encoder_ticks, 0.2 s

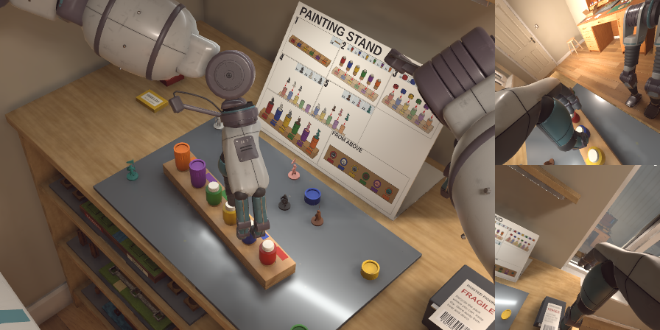R joints 105 55 -91 115 54 -74 72, 705 -207 401, 12 1 -99, 99 -10 12, 119, tips 21 -14 152, 30 130 154, 6 130 155. L joints 92 48 -106 103 116 -53 -69, 543 121 126, -1 2 -100, 33 94 2, 56, tips 22 -20 153, 34 -96 154, 9 -96 154. Torso joints 561. Camera 55 -473 997, 46 55 -70, 76 -64 0
3248,2675,1007,3361,2667,1202,2864,119,21,-14,152,30,130,154,6,130,155,3095,2599,840,3224,3372,1443,1258,56,22,-20,153,34,-96,154,9,-96,154,561

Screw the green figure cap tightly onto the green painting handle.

3248,2676,1007,3361,2667,1202,2864,119,21,-14,152,30,130,154,6,130,155,3126,2586,775,3287,3272,1613,1507,56,22,-20,153,34,-97,154,8,-96,154,560
